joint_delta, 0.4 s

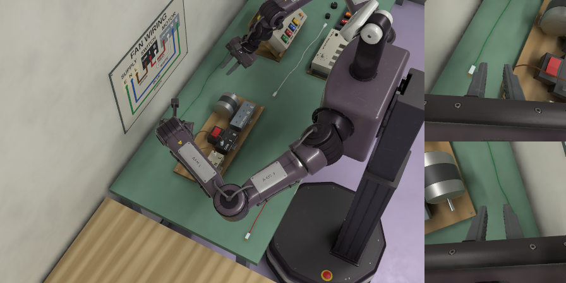R joints 102 51 -110 113 -43 -10 -111, 547 -102 140, 45 37 -81, 89 -26 38, 22. L joints 59 57 -56 90 -64 10 -133, 575 194 130, 27 -61 -75, -94 -35 -5, 22. Torso joints 700. Base. Camera -80 1098 1667, 28 -48 -83, -88 -48 -2

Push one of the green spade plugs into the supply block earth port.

R546350451242326680365500 L760290241337344412505500 T501 B500500500
